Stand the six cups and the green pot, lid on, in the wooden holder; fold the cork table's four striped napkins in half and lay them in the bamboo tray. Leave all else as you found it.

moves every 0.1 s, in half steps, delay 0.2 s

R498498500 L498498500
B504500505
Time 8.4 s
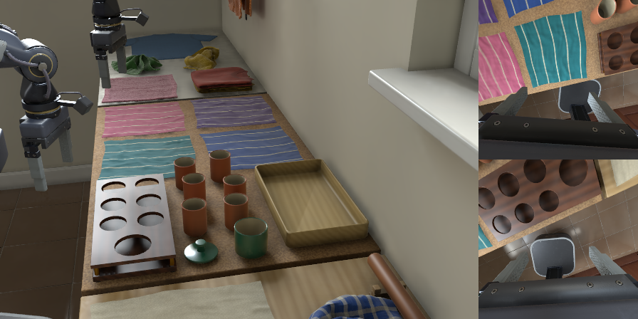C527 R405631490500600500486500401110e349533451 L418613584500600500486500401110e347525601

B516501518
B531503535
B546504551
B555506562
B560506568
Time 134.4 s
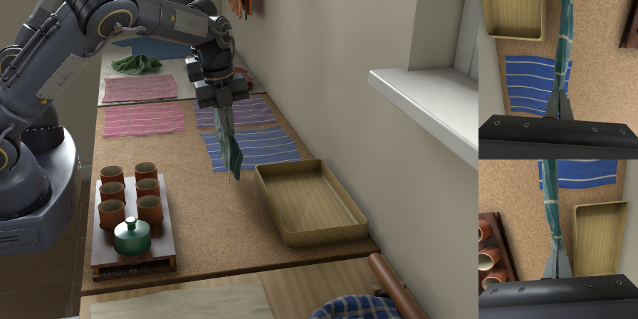C527 R492629531514599502597485519002e443543468 L484629575515599502403515482002e410536600

R540498466500500494500 L540498464502500492500
R540500466500500494500 L540498466500498494500
R540500464502500494500 L538498466500500494500
R540498464502500492500 L540498466500500492500
R540496464500500492500 L540498464502500492500
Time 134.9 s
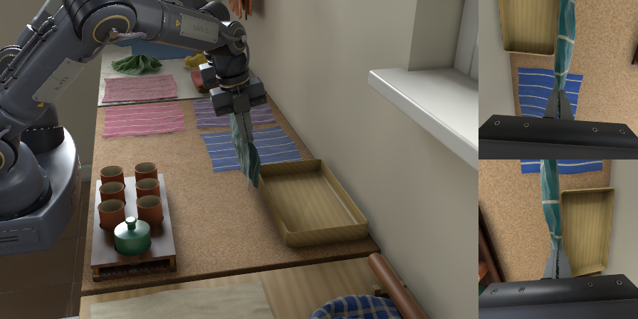C527 R503629522520598503596480519002e443544464 L494629566520598504404520482002e417539594

R540498466500500492500e509514482 L540498466502500494500
R538500466500500494500 L538498466502500494500
R540498466502500494500 L540498466500500492500
R540496468502500492500 L540498468500500492500
R540498470502500492500 L540498470502500492500
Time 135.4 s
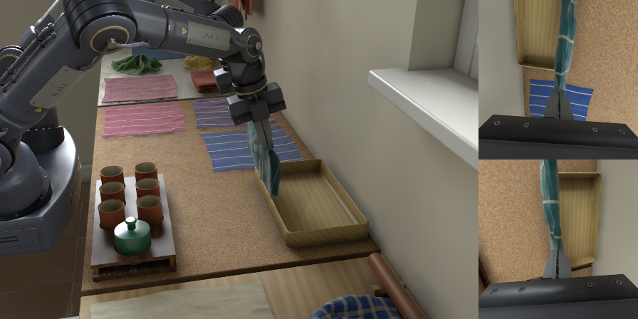C527 R513629513525597505595474518002e445546459 L505629557525597505405525482002e424544586

R542498470500500490500 L542498470502500490500
R544500470500500490500 L544498470502500490500
R545500474502500490500 L545498474502500490500
R547500478502500490500 L547500478502500490500
R549498482503500488500 L549500482501500488500
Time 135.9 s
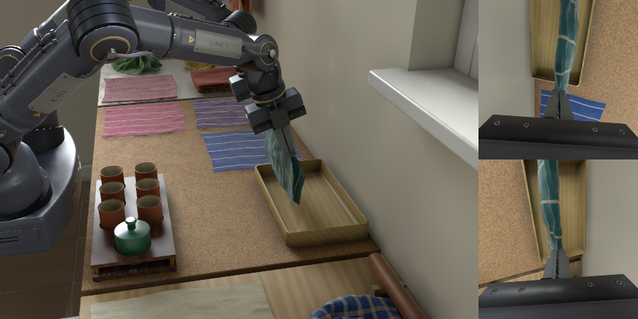C527 R525629504532595506593467518002e446549456 L516629549532595506407532482002e430549579

R551500487501500486500 L551502487501500486500
R552502495503500484500 L552502497503500484500
R552502503503500484500 L552502503505500482500
R552504509505500482500 L554504509505500480500
R551508513505500480500 L550508510503500480500
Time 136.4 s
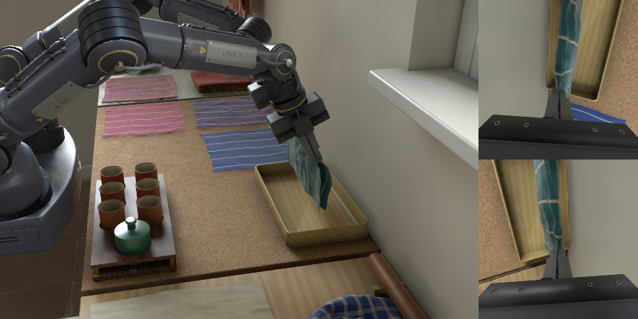C527 R538629500542591508589458517002e449553455 L529629544541591508411542483002e436557572

R543520512503500484500 L541520512503500484500
R532528510500500490500 L532530510502500490500
R518530505 L518532505
R506524502 L506524502
R498514500 L500512502
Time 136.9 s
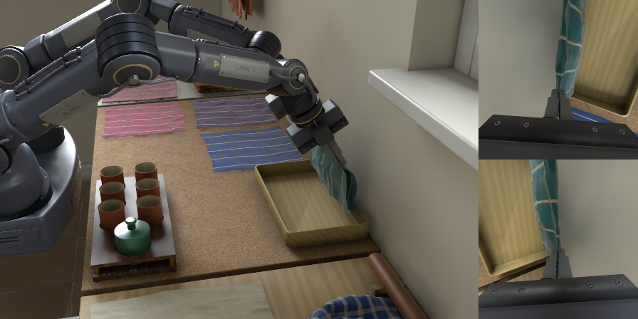C527 R550634502553584510583446516002e454560458 L542634546553584510417554484002e440564568

hold
hold
hold
R498496502
hold
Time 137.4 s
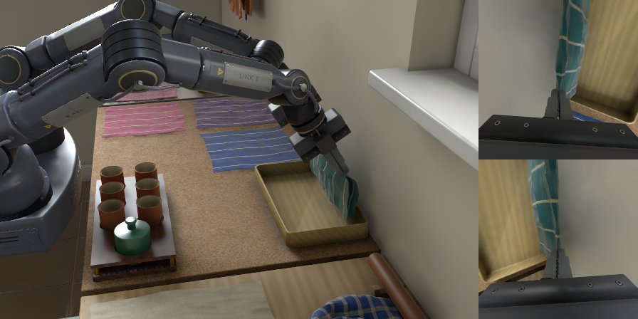C527 R551638502553584510582446516002e456562459 L543638546553584510418554485002e441567568

L496498504
L496498506
hold
hold
hold
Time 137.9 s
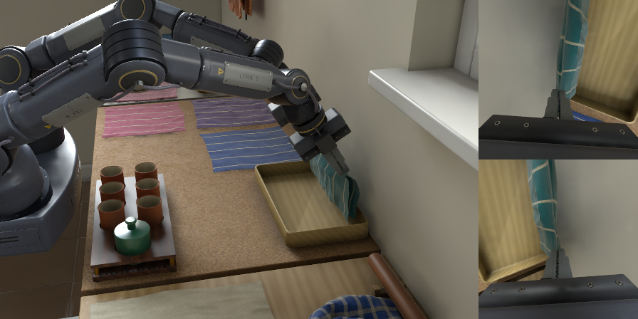C527 R551637502553584510582446516002e456562459 L543637547553584510418554484002e441567568

hold
hold
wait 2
R498502500 L498500500
R500506500 L500504500
R502510498500502498500 L502510500
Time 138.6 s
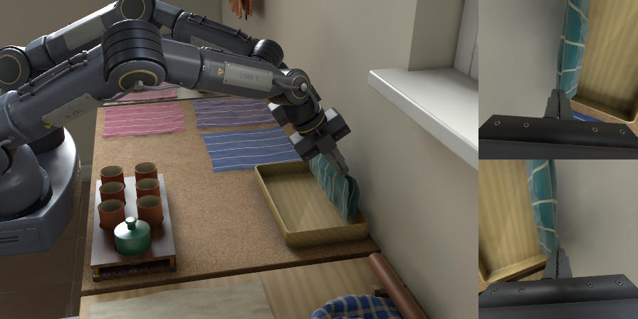C527 R551638502553584510582446516002e456562459 L543637547553584510418554484002e441567568

R502512498 L502512500
R502514498 L502514498
R500514498 L500514498
R494512498500500502500 L494514498498500500500
R488510497 L488510497498500502500
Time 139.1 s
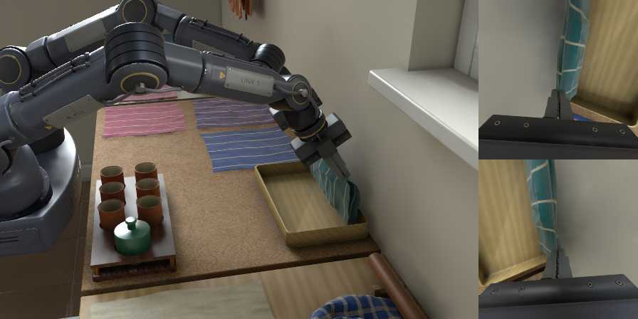C527 R552640502554584510582445515002e456563459 L544640546553584510418554484002e442569567

R482506497498500504500 L482506497
R482504497498500504500 L480504497500500504500
R482506497500500504500 L480506497500500504500
R482508497500502504500 L482508497500500506500
R482508497500500504500 L482510497
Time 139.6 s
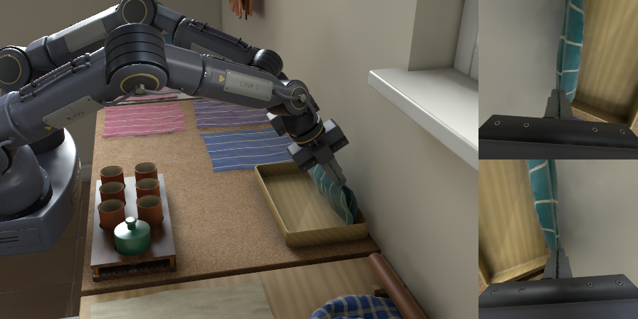C527 R550643501552585510584447516002e456563459 L541643545552585510417553484002e441568568

R482508499498500504500e502506494 L482508499498500504500
R484508499498500504500 L482508499498500504500
R484508497498500504500 L484508499498500506500
R486508499500500504500 L486508499
R490504500500500504500 L490506500500500502500
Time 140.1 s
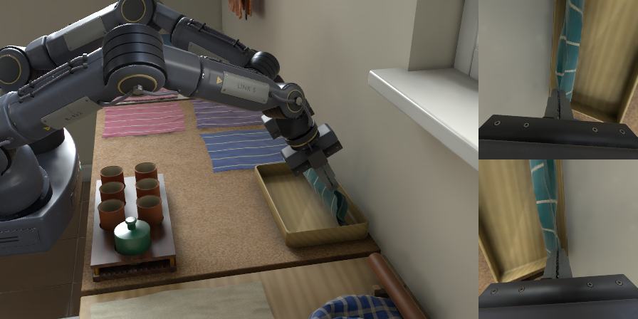C527 R546646500549587509586451516002e456563457 L537646544548587509414549484002e441567568

hold
R496498500
hold
hold
hold
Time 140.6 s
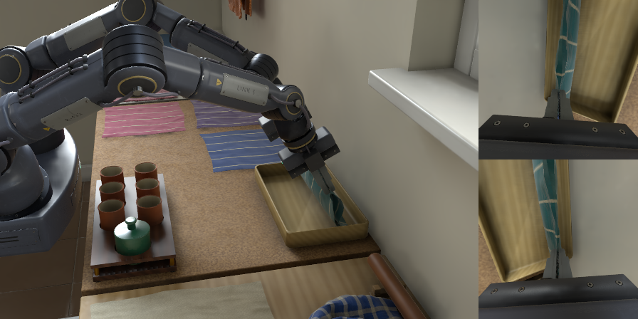C527 R544647500546588509587453516002e456563457 L536647544546588509413547483002e441567568

hold
R498498502
R498498504
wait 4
R494500500500500502500 L492502500500500502500
R488506499500500504500 L488506499500500504500
R484512497498500506500 L484512497498500508500
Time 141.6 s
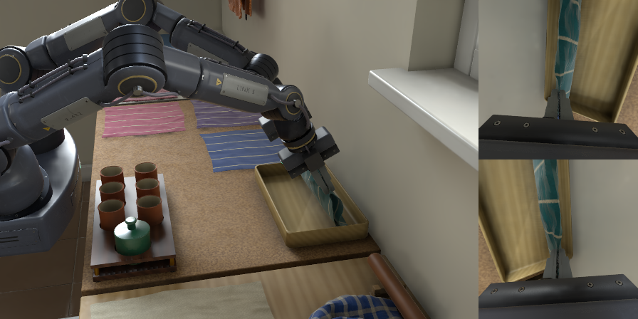C527 R544647500546588509587453516002e456563457 L536647544546588509413547483002e441567568

R480516497498500510500 L480516497498500510500
R478516497497500512500 L478518497497500512500
R478516497498500510500 L476518497498500510500
R476518497498500510500 L478516497498500510500
R476518497497500512500 L476518497497500512500
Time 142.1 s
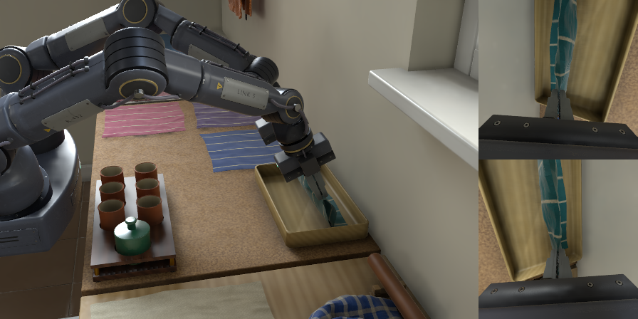C527 R540651499539592507590460517002e456564457 L532651543539592507410540483002e442568569

R478518497497500512500 L478518497497500512500
R480518495498500510500 L478518497498500510500
R480518495498500510500 L480516497498500510500
R478518497497500512500 L478518497497500512500
R480518497497500512500 L480518497497500512500
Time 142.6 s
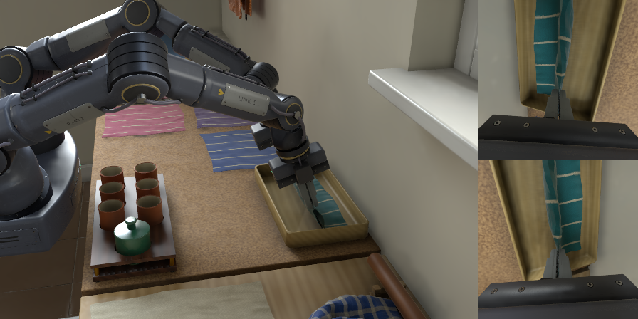C527 R535656498531595506593469518002e457566457 L527656542530595506407531482002e442570570

R480518497497500512500 L480518497497500512500
R480518497498500510500 L480520497497500512500
R480518499498500510500 L480520497498500510500
R480520499498500510500 L482520499498500510500
R484520497500500510500 L482518499498500508500
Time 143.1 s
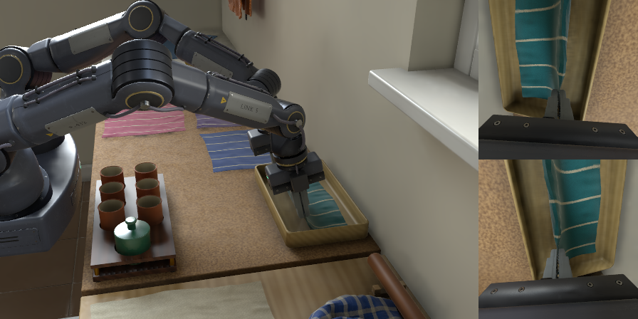C527 R530661497521598504596479518002e459569457 L522662541520598504404520482002e444574570

R488514497500500508500 L486516499500500506500
R490510500 L490512500500500506500
R494504502498500502500 L494506500
R496502502
hold
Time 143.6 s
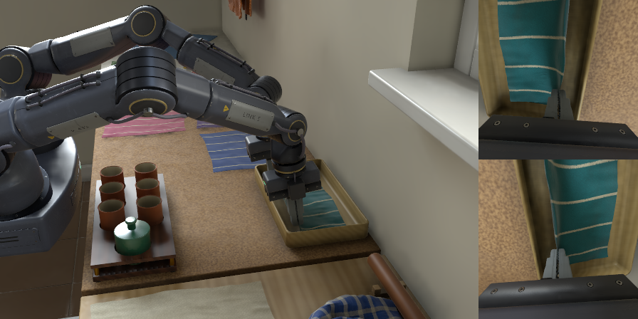C527 R527666497514599503597485518002e460571457 L519666541514599503403514481002e445577570

hold
R498498500500500500518 L498498502500500500518
hold
hold
hold
hold
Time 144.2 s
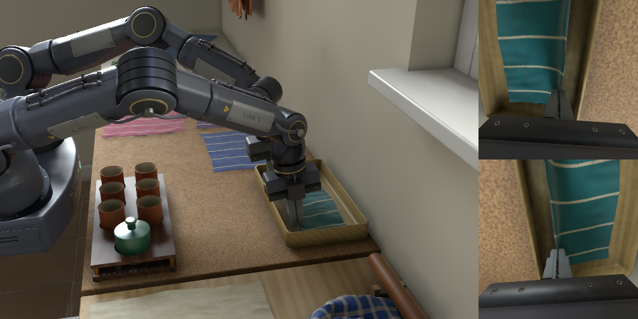C527 R527666497514599503597486518002e460572458 L519666541513599503403514481008e445578570

hold
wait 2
R496490500 L496490500
R496482500500500502500 L494482500
R494472500500500504500 L494474500498500502500
R494470502 L494470502498500504500
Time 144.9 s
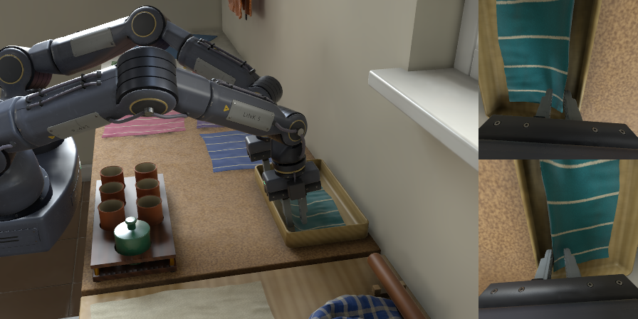C527 R527665497514599502597486518020e460572458 L519665541513599503403514481020e445577570

R494466502498498504500 L494466502498500506500
R492464502498498506504 L492464500500500506504
R492464500500500508500 L492464500500500506500
R492466500500500508507 L492466502498500506507
R492468506498500508500 L492468506498500508500
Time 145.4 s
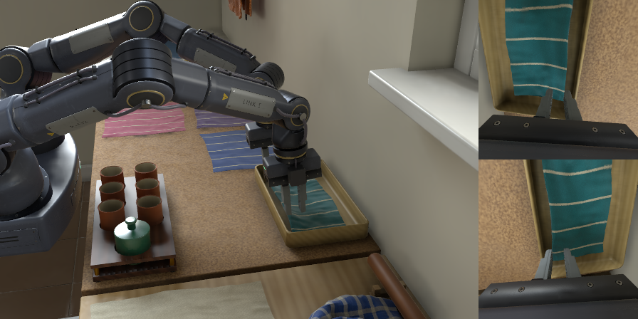C527 R526657497509600502598491519020e459568458 L518657541509600502402509481020e444574571

R489470513498500508503 L489470513498500508503
R489476521498500506500 L489476521498500508500
R489482525498500504503 L487484529500500506503
R486490531500500504500 L486490531500500504500
R486494531500500504500 L486494531
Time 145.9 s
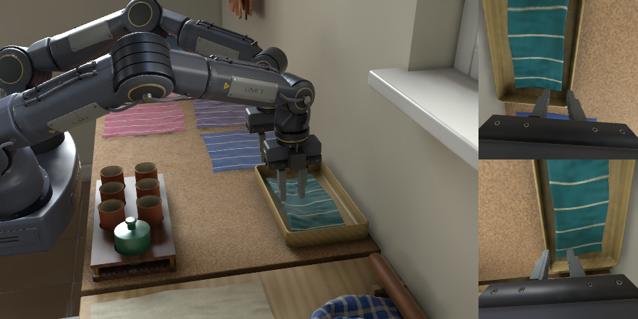C527 R524650499503600501598497519033e458567460 L516650544503600500402503481033e443573572

R489496527 L491494528500500502500
R491496522498500502500 L491496520
L496496510
L496498504
hold
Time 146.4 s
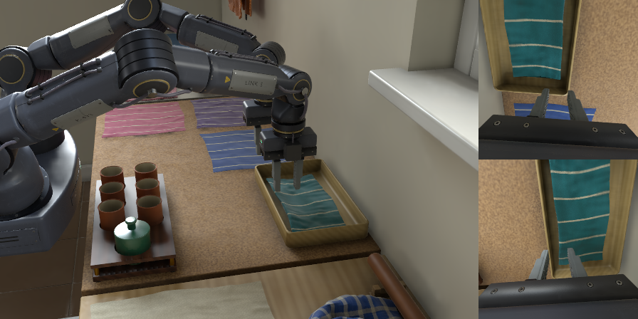C527 R522649506500600500598500519033e459566465 L514649550501600500402501481033e442570577

hold
B500501500
B500509500
R498496502 B500523500
R498496506 L498498506498500500500 B500539500
B499552501
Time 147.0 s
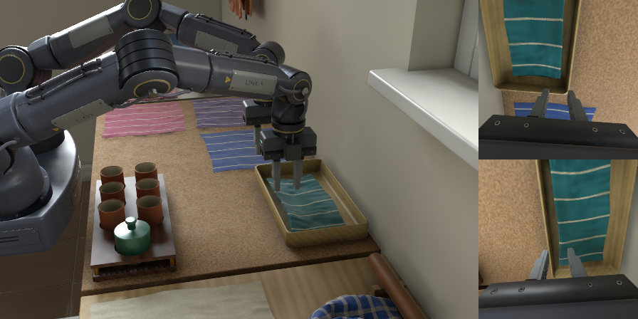C527 R522649506500600500598500519033e459567466 L514649551500600501402501481033e442570578

B499558501
L496498500 B499557501
B500552501
B500540501
B500525501
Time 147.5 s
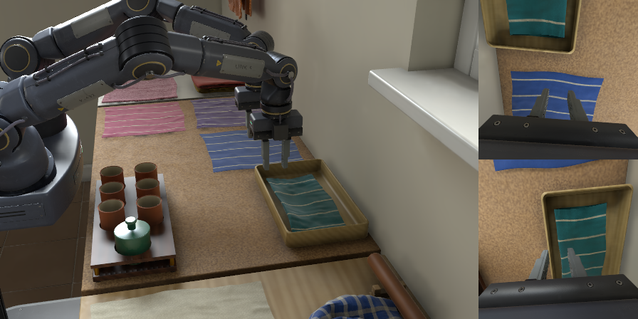C527 R517649532500600500598500519033e454567491 L508649577500600500402500481033e437570603

hold
hold
hold
hold
hold
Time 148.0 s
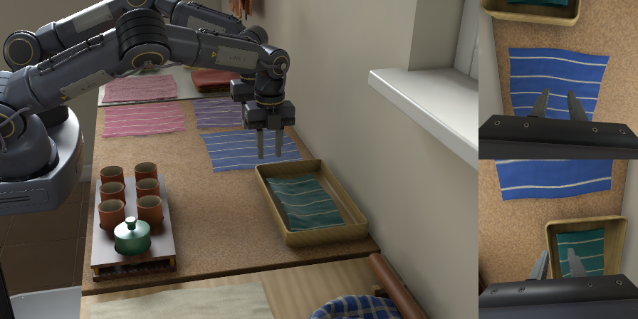C527 R515649544500600500598500519033e452567502 L506649588500600500402500481033e435570614

hold
hold
hold
R495500514500500500503 L495500514500500500503
R493500530500500500507 L491500530500500500507
R488500547 L488502549
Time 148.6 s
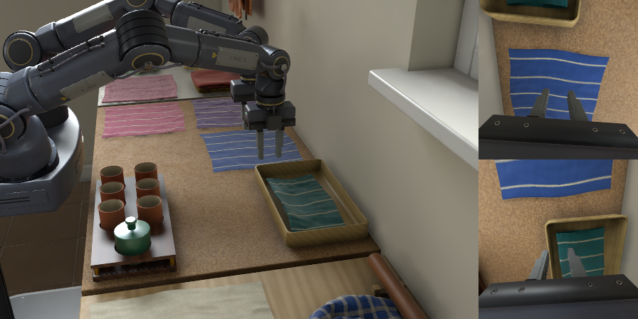C527 R515649544500600500598500520033e452567502 L506649588500600500402500481033e435570614

R487502557500500500511 L485502561500500500511
R485504565 L485502567
R485504565500500500505 L483502567500498500505
R485502567 L483504567
R485504565500498498505 L485504565500500500505
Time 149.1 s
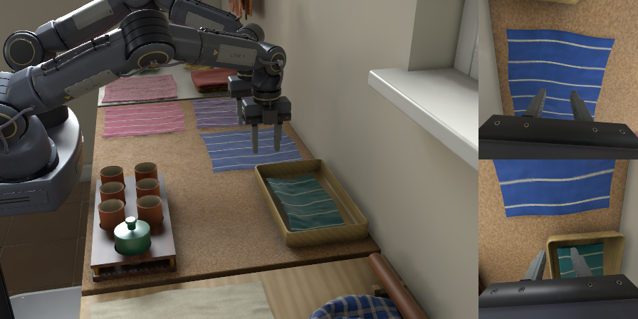C527 R513650555500600500598500520044e453568510 L504650600500600500402500481044e432567623

R485506565 L485506565500500500500
R487512559 L485510563
R487526551 L485526553
R490542544 L488542543
R493554526 L493554528
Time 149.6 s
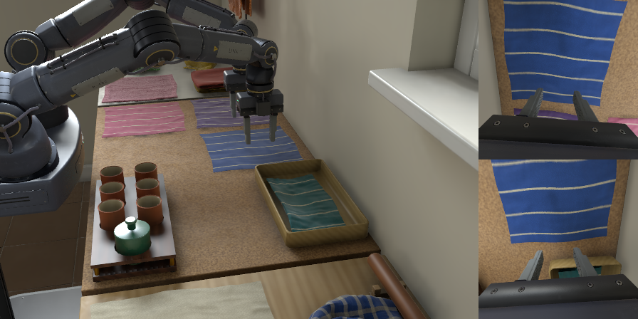C527 R510652572500600500598500520054e454571522 L501652617500600499402500480054e429564633

R495560512502500500503 L495560514502500500503
R498552502 L498552502
R498536498 L498536498
R498516498500500500500 L498518500
hold
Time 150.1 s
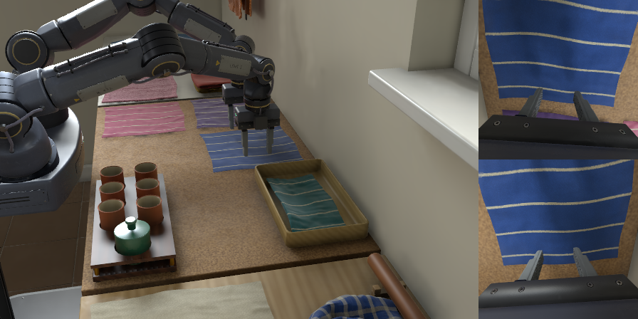C527 R509665579500600500598500520054e456579527 L499665623500600500402500480057e430570636

hold
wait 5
R498500498 L498498498
L498498496
hold
hold
